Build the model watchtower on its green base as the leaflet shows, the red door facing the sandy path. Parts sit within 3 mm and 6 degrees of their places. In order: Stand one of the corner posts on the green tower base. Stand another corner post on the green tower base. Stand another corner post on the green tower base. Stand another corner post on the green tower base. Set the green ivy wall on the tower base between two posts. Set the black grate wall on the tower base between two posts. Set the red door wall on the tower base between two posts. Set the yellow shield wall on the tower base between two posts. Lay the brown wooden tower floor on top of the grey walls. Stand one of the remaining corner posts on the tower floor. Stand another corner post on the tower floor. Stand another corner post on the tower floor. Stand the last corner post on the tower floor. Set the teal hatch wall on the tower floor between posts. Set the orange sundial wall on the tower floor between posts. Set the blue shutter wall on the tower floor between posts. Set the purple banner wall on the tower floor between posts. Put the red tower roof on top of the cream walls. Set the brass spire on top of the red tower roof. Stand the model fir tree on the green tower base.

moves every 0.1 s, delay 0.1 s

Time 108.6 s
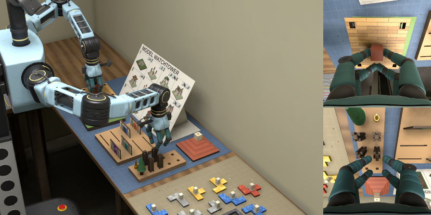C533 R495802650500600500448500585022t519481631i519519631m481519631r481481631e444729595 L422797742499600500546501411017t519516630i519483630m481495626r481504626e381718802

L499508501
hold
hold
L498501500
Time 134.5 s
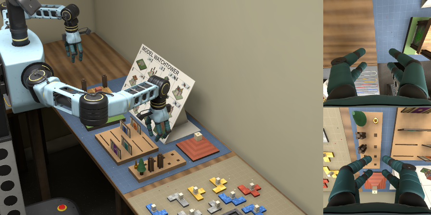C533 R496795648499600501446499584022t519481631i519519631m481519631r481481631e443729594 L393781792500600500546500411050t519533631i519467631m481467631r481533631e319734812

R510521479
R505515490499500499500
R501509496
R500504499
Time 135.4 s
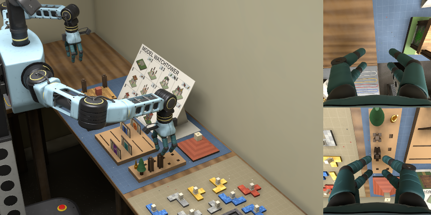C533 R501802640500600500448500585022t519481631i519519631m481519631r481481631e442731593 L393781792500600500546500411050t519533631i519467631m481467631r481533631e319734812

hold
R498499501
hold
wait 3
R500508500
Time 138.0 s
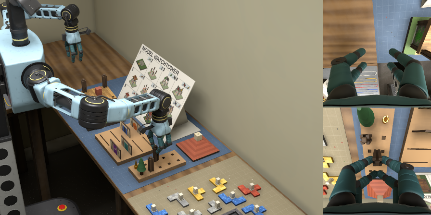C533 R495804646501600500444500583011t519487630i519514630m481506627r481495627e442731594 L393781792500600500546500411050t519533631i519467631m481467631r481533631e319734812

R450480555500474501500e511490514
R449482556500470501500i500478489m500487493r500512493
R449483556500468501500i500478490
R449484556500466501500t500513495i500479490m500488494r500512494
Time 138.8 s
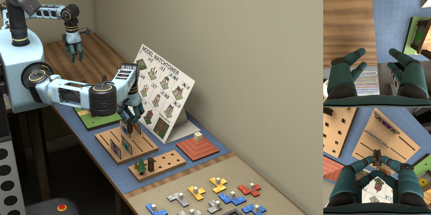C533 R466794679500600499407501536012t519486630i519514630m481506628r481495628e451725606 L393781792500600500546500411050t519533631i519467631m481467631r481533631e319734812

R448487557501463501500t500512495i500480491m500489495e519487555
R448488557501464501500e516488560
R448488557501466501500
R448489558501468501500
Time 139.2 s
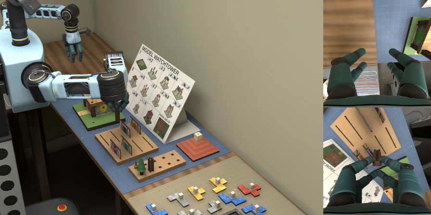C533 R450790696500600499400500499012t519486630i519514630m481506628r481495628e456721622 L393781793500600500546500411050t519533631i519467631m481467631r481533631e319734812

R447490558500471501500r500510495
R447491558500474501500m500490494
R447492557501477501500
R451495553501484500500
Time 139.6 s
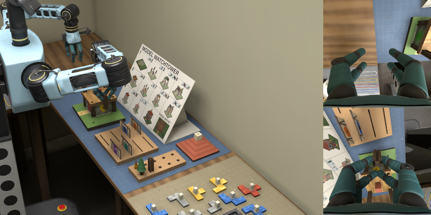C533 R435787714500600499405500468012t519486630i519514630m481506628r481495628e458718643 L393781793500600500546500411050t519533631i519467631m481467631r481533631e319734812

R457499546501490500500
R467504534
R478508522t500513495i500479490m500488494r500511494
R488508512
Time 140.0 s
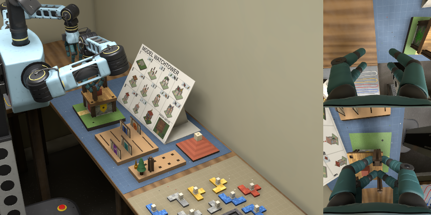C533 R421786728501600498411500455012t519486630i519514630m481506628r481495628e455718661 L393782793500600500546500411050t519533631i519467631m481467631r481533631e319734812

R494506505
hold
hold
hold
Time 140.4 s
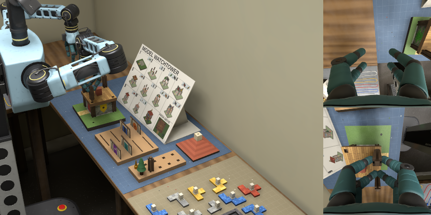C533 R418788731500600499411500454012t519486630i519514630m481506628r481495628e453719665 L393781793500600500546500411050t519533631i519467631m481467631r481533631e320734812

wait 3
R500500498
R500500497
hold
hold
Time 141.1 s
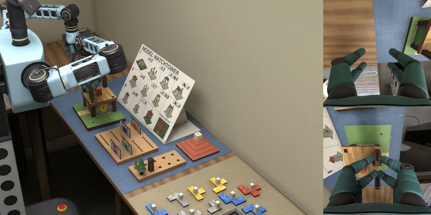C533 R418788731500600499411500455012t519486630i519514630m481506628r481495628e453719665 L393781793500600500546500411050t519533631i519467631m481467631r481533631e319734812

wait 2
R500502499
R500505498
R500507498
R499508498
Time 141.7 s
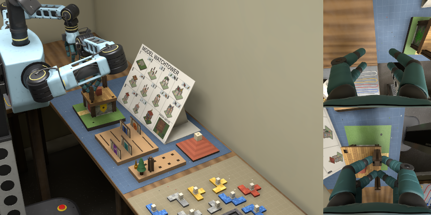C533 R419789731500600499411500455012t519486630i519514630m481506628r481495628e453720665 L393781793500600500546500411050t519533631i519467631m481467631r481533631e319734812

R499508499
R499507499
R499505499
hold
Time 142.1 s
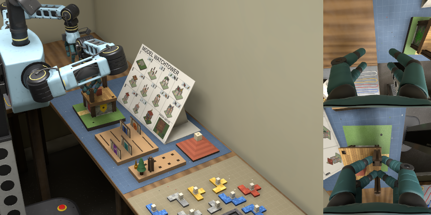C533 R418791731500600499411500455012t519486630i519514630m481506628r481495628e454721665 L393781793500600500546500411050t519533631i519467631m481467631r481533631e319734812

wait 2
R500500499t500506498i500489496m500494498r500506498
R500499499t500501500i500501500m500499500r500499500
Rt500498500i500502500m500502500r500498500
Rt500496500i500504500m500504500r500496500
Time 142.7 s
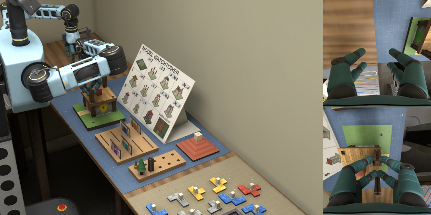C533 R418792731500600499411500455014t519486631i519516631m481507628r481494628e454721665 L393782793500600500546500411050t519533631i519467631m481467631r481533631e319734812

Rt500494500i500505500m500508501r500492501
Rt500495500m500509502r500490502
Ri500502500m500508502r500491502
Rt500499500m500506502r500493502
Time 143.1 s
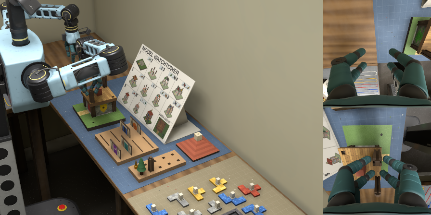C533 R419792731500600499411500455025t519480631i519521631m481515629r481486629e454721665 L393781793500600500546500411050t519533631i519467631m481467631r481533631e319734812

R499498499m500504501
R499488498m500503501r500497501
R500477498
R502471495
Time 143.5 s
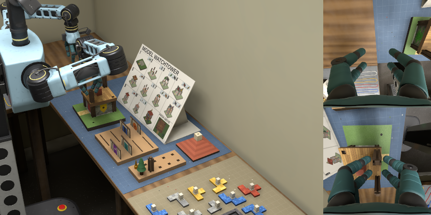C533 R418790731500600499411500455025t519479631i519521631m481520631r481480631e454721665 L393782793500600500546500411050t519533631i519467631m481467631r481533631e319734812

R507473489m500499500r500501500
R516481476500504500500t500503499i500494498m500493498r500507498
R526489462500508500500t500502500i500498500m500499500r500501500
R535496450500514500500t500504499i500493498m500493498r500507498e511495442
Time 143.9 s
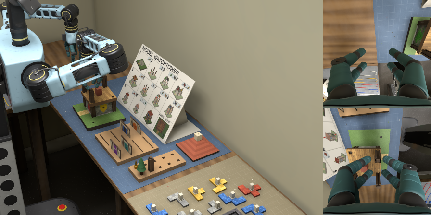C533 R421783728500600500410500456022t519481630i519518630m481517630r481483630e454717661 L393782793500600500546500411050t519533631i519467631m481467631r481533631e319734812

R540500443500519500500t500498501i500502501m500502501r500498501
R542503440500524500500t500499501i500502501
R543505439499527500500m500504501r500496501
R543506439499530500500
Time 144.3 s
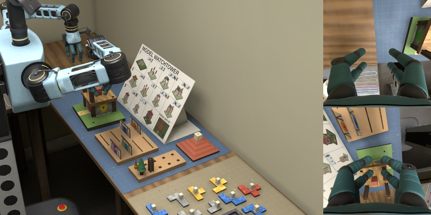C533 R434783712500600500403500474021t519480631i519518631m481517631r481483631e458716642 L393781793500600500546500411050t519533631i519467631m481467631r481533631e319734812

R543507438499532500500
R543508438499534500500
R543509438499536500500
R543510438500536500500
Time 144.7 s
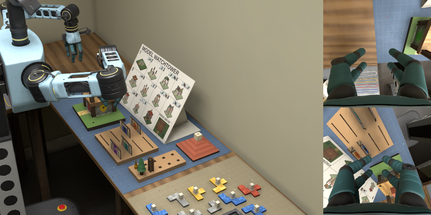C533 R447785694500600500400500507022t519481631i519519631m481519631r481481631e456719621 L393781793500600500546500411050t519533631i519467631m481467631r481533631e319734812

R543511439500537500500e473513446
R543511439499536500500
R543512439499536500500
R543512439499535500500
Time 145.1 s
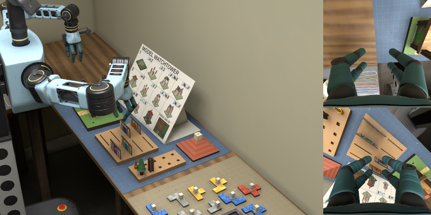C533 R461788676499600501410499543022t519481631i519519631m481519631r481481631e448724603 L393781792500600500546500411050t519533631i519467631m481467631r481533631e319734812

R543513439499534499500
R543514439499531499500
R543515439499529499500
R543516439499525499500
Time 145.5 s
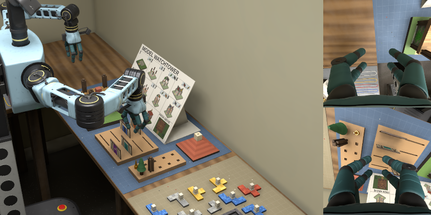C533 R474792659499600501429499571022t519481631i519519631m481519631r481481631e440728591 L393781792500600500546500411050t519533631i519467631m481467631r481533631e319734812

R542517440499521499500
R538518445499515499500
R533519452
R524518465
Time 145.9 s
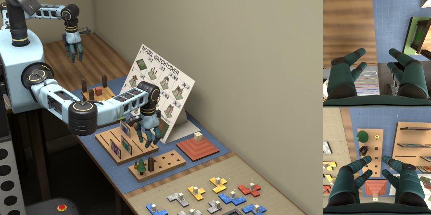C533 R487797642499600501446499584022t519481631i519519631m481519631r481481631e435732586 L393781792500600500546500411050t519533631i519467631m481467631r481533631e319734812

R515517478
R507513488
hold
R501504498
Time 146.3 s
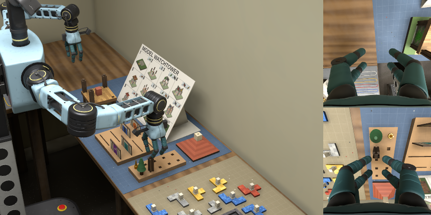C533 R492802635500600501448499585022t519481631i519519631m481519631r481481631e434733586 L393781792500600500546500411050t519533631i519467631m481467631r481533631e319734812

hold
hold
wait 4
R498499501
hold
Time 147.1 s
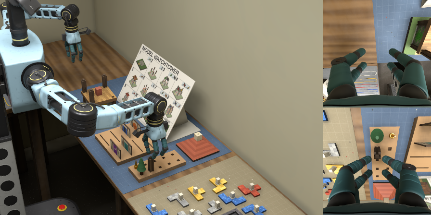C533 R492803634500600500448500585022t519481631i519519631m481519631r481481631e434733586 L393781792500600500546500411050t519533631i519467631m481467631r481533631e319734812

hold
hold
hold
R499508500
R499516500
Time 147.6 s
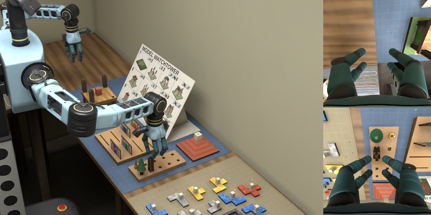C533 R492803635500600500448500585022t519481631i519519631m481519631r481481631e434733586 L393781792500600500546500411050t519533631i519467631m481467631r481533631e319734812

R499523500
R499524500t500505500i500495500m500495500r500505500e506500504
R499518499500501500500
R499512499t500505500i500495500m500495500r500505500
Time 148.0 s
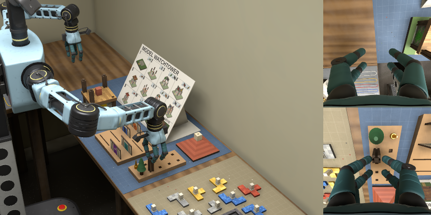C533 R492809635500600500448500585018t519483631i519517631m481517631r481483631e435734587 L393781792500600500546500411050t519533631i519467631m481467631r481533631e319734812

Rt500505498i500493497m500493497r500507497
Rt500513494i500480491m500481491r500519491
Rt500520490i500470483m500472484r500527484
Rt500518491i500473485m500480488r500520488
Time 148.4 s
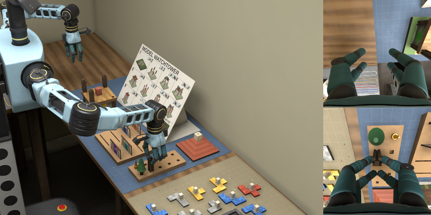C533 R492811635500600500448500586012t519486630i519514631m481506627r481494627e436733587 L393781792500600500546500411050t519533631i519467631m481467631r481533631e319733812

R499500500t500517492m500483490r500517490
Ri500474486m500484491r500516491
R499499500
R498493501
R497485505500499500500t500516493
R491479517500497500500
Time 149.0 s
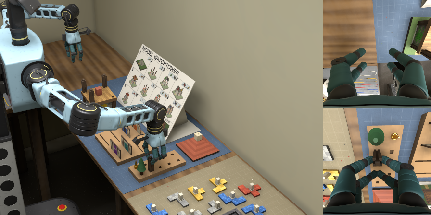C533 R492811635500600500448500586011t519487630i519514630m481505627r481495627e436733587 L393781792500600500546500411050t519533631i519467631m481467631r481533631e319733812

R484476532500494500500
R478476547500489500500
R474477557500483500500e517490517
R471479562500478500500e522489522
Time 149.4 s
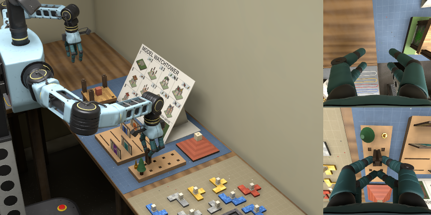C533 R488805642500600500444500583011t519487630i519514630m481505627r481495627e437732588 L393781792500600500546500411050t519533631i519467631m481467631r481533631e319733812

R469480565500474500500e525487527
R468481565500470500500e526485531
R468483566501468501500
R468484566501466501500
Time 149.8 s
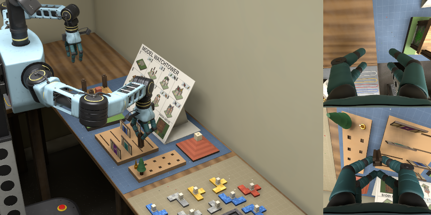C533 R480798661501600500426501567011t519487630i519514630m481505627r481495627e444729595 L393781792500600500546500411050t519533631i519467631m481467631r481533631e319734812

R468484566501465501500
R468485567500463501500
R468485567500463501500
R468486567501463500500
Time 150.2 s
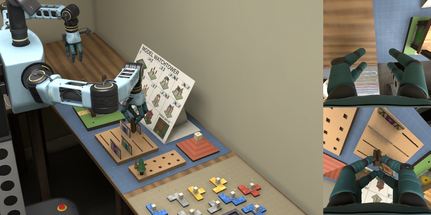C533 R470794681500600499407500536011t519487630i519514630m481505627r481495627e452725608 L393781792500600500546500411050t519533631i519467631m481467631r481533631e319734812

R467487567501464500500e517488560
R468487567501465500500
R468488567501466500500
R468489568501468501500
